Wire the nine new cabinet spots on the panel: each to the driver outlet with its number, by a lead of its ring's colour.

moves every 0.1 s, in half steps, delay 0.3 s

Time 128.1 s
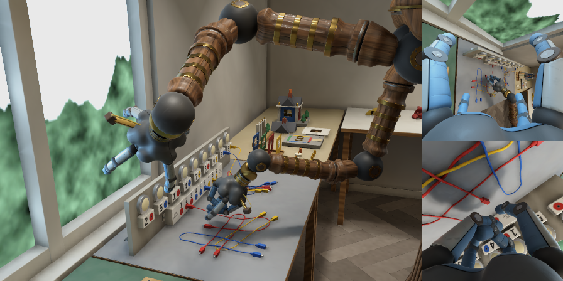C517 R494672581438577514425436517000t500517654i522500678m500477610r478500679e641632589 L458578487466551579453418533195t500610679i610500679m500390679r390500679e520501519

R504538500500502500500
R502520500t500504496
R502508500t500504497
hold
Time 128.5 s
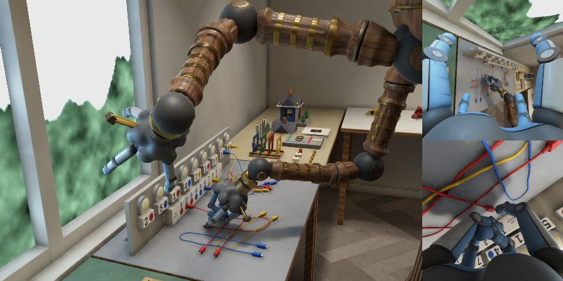C517 R495681581438577516426436519000t500519650i522500678m500476610r478500679e641632588 L458578487466551579453418533195t500610679i610500679m500390679r390500679e520501519

Rt500504497i500500501r499500500
Rt500504497i501500501r499499500
Rt500504498i491500500r509499500
Rt500504497r512499497
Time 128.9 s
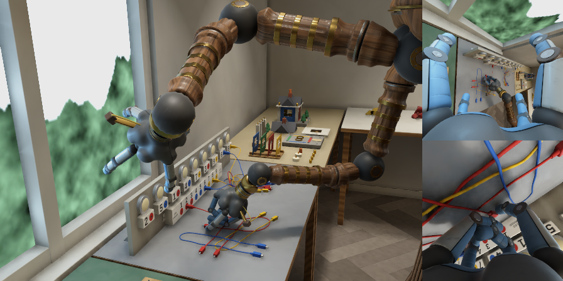C517 R495684581438577516426436519000t500518652i522500678m500476610r478500679e642632588 L458578487466551579453418533195t500610679i610500679m500390679r390500679e520501519

Rt500505493i486499495r512498496
Ri484499491r516498491
Rr518499489
hold
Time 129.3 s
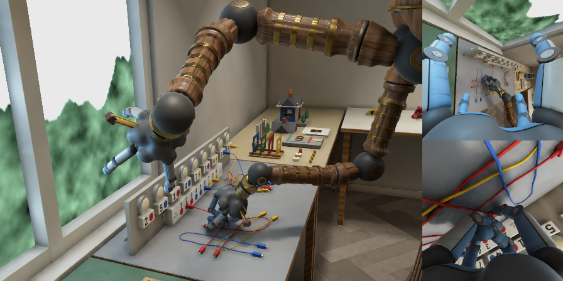C517 R495684581438577516426436519000t500517654i516501679m500477610r485500678e642632588 L458578487466551579453418533195t500610679i610500679m500390679r390500679e520501519

hold
hold
hold
Rt500504497
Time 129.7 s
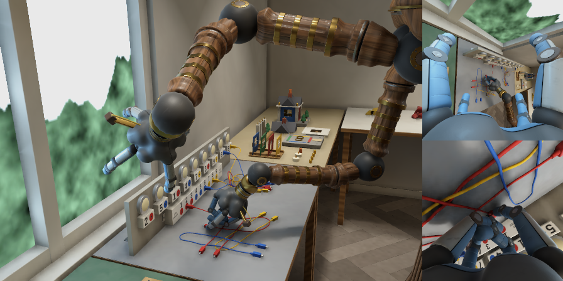C517 R495684581438577516426436519000t500519650i514500678m500476610r487499677e642632588 L458578487466551579453418533195t500610679i610500679m500390679r390500679e520501519

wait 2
R502490502
R502480502
R502466500
R502458500
R502464500
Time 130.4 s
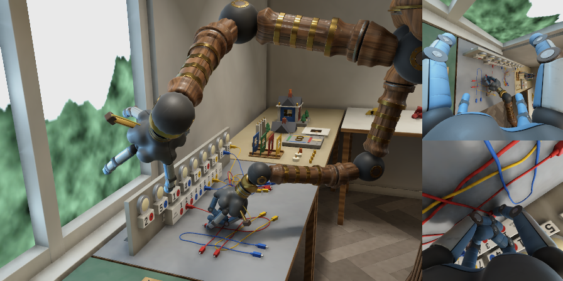C517 R495683581438577516426436519000t500518652i514500678m500476610r487499677e642632588 L458578487466551579453418533195t500610679i610500679m500390679r390500679e520501519

R502474502
hold
hold
R502498500
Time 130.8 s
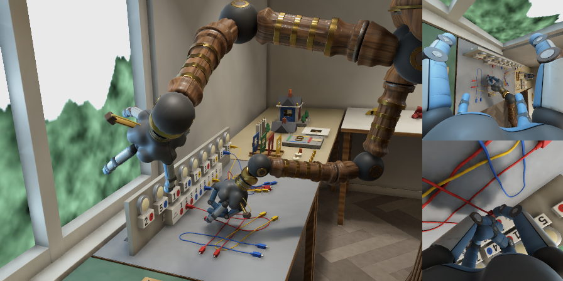C517 R495675581438577516426436519000t500518652i514500678m500476610r487499677e641632588 L458578487466551579453418533195t500610679i610500679m500390679r390500679e520501519

hold
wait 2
Rt500504497i481500488r518502488
hold
Rt500505493
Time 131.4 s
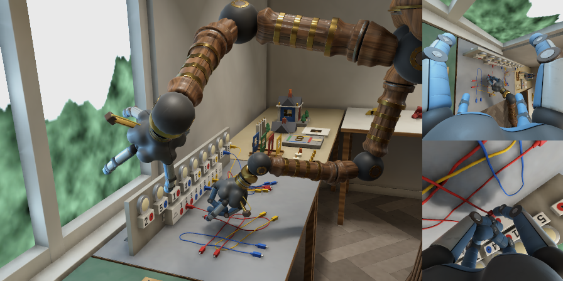C517 R495674581438577516426436519000t500518652i514500678m500476610r487499677e641632588 L458578487466551579453418533195t500610679i610500679m500390679r390500679e520501519

Rr518500488
hold
hold
hold
